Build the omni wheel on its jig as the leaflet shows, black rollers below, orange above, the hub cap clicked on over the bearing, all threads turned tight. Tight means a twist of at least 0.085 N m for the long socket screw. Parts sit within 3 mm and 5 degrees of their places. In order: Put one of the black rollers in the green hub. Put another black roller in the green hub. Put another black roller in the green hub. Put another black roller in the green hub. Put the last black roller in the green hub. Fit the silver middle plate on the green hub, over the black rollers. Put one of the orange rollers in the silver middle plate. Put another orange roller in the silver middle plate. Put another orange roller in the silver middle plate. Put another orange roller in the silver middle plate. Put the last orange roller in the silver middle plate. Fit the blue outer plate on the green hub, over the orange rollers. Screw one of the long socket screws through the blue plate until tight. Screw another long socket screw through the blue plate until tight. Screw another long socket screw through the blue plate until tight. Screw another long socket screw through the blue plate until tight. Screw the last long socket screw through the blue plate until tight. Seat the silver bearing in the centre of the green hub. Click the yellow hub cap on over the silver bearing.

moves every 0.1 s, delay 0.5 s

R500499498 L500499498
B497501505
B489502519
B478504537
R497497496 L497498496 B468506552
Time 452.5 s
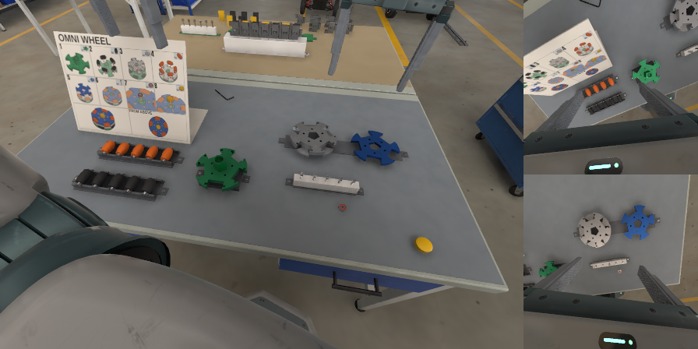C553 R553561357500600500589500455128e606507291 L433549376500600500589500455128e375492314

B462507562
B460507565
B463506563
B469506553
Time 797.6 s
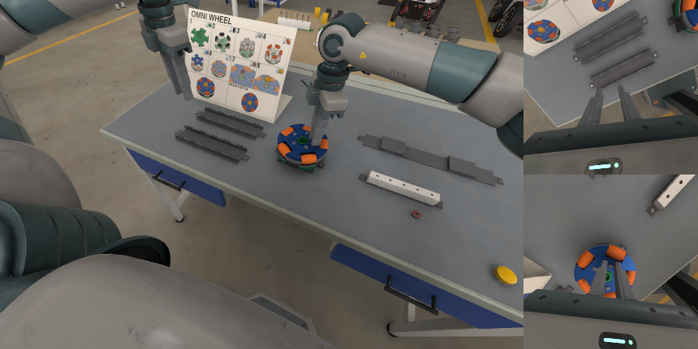C553 R537611363500600500521500402016e599546304 L445588385500600500572500430035e375536338

R500499499501430500500
R500499499500430500500
R501499499500430499500
R501499499500444500500
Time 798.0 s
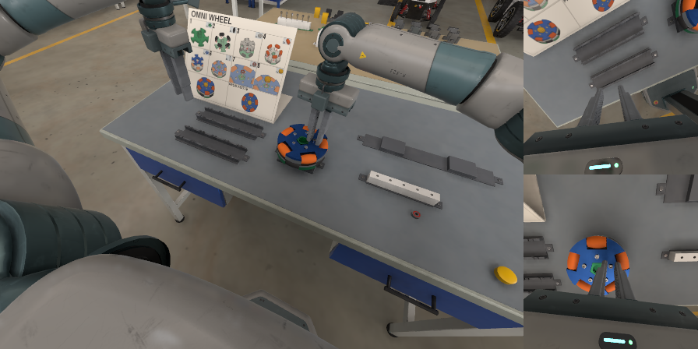C553 R537611363500600500586500449016e599546304 L445588385500600500572500430035e375536338

R500499499501466500483
hold
hold
R500499498500500500500
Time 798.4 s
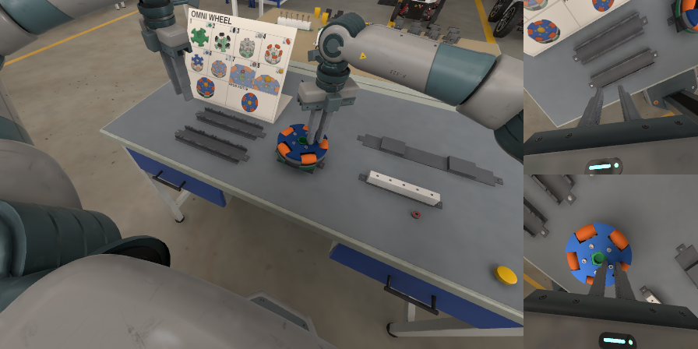C553 R537611363500600500595501530016e599547304 L445588385500600500572500430035e375536338

hold
hold
R500499498500524500500
R500499498500548500500
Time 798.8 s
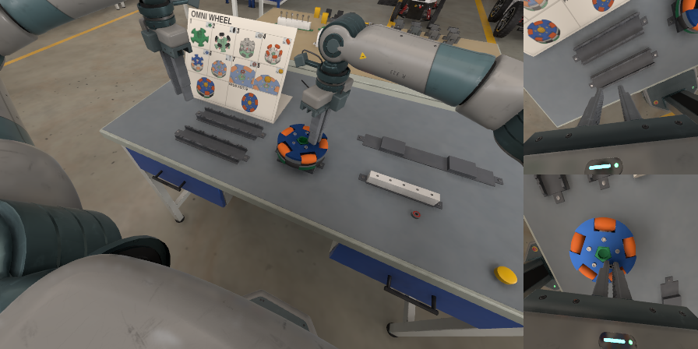C553 R537611363500600500576500565008e599547304 L445588385500600500572500430035e375536338

R500499498500566500500
R500499498500570500500
R500499498500571500500
R500499498500572500500
R500499498500573500500
R500499498500573501500
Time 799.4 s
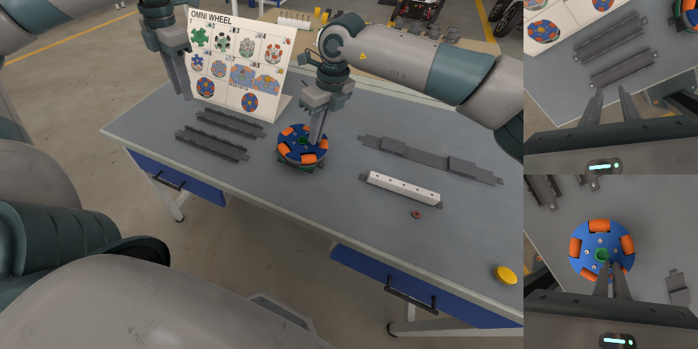C553 R537611363500600500589500546008e599547304 L445588385500600500572500430035e375536338

R500499498500572501500
R500499498500572501500
R500499498500572500500
R500499498500572500500
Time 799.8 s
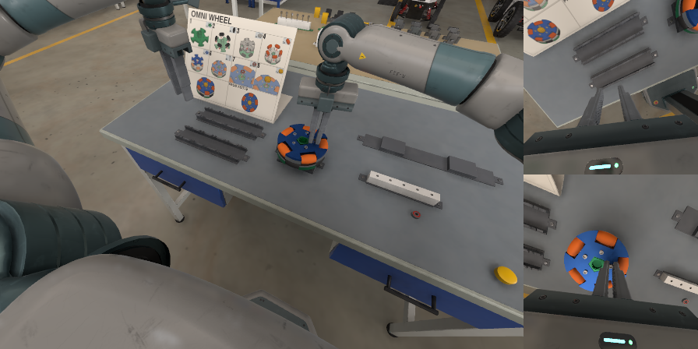C553 R537611363500600500594500465008e599546304 L445588385500600500572500430035e375536338

R500499498500572500500
R500499498500572501500
R500499498500572501500
R500499498500572500500
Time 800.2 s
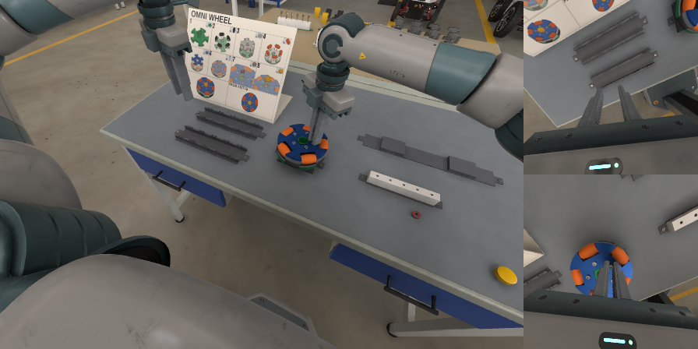C553 R537611363500600500535500406008e599546304 L445588385500600500572500430035e375536338

R500499498500572500500
R500499498500572500500
R500499498500573500500e497495501
R500499498500573500500
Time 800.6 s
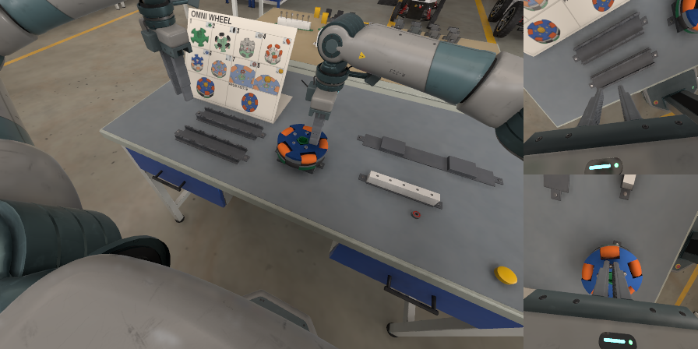C553 R537611363500600500452500412008e599546304 L445588385500600500572500430035e375536338

R500499498500572500500
R500498498500572500500
R500498498500572500500
R500498498500572500500
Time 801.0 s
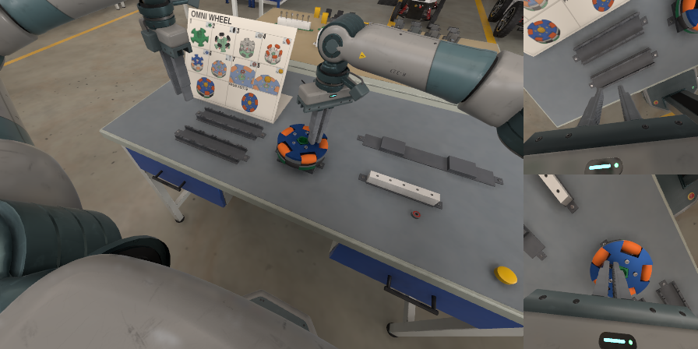C553 R537611363500600500402500478008e599545304 L445588385500600500572500430035e375536338

R500498498500572500500
R500498498500572500500
R500498498500572500500
R500498498500556500500
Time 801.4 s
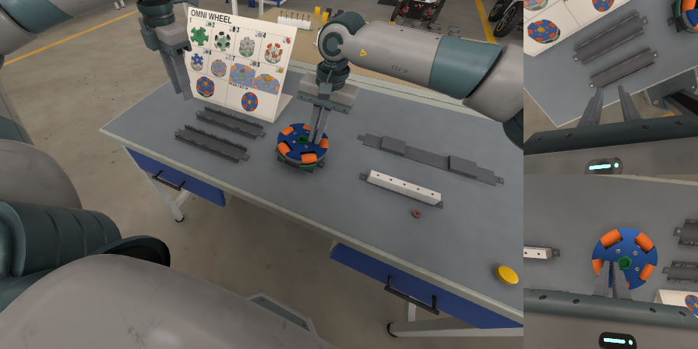C553 R537610363500600500420500559008e599542304 L445587385500600500572500430035e375536338

R500498498500532500510
R500498498500496500509
R501499499500464500500
R501499499500442500500
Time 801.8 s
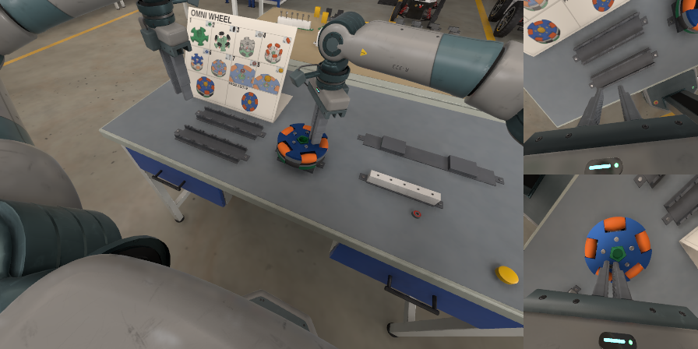C553 R537610363500600500492500600008e599541304 L445587385500600500572500430035e375536338

R501500499500433500500
R500499499501431500500
R500499499501430500500
R501499499500430500500
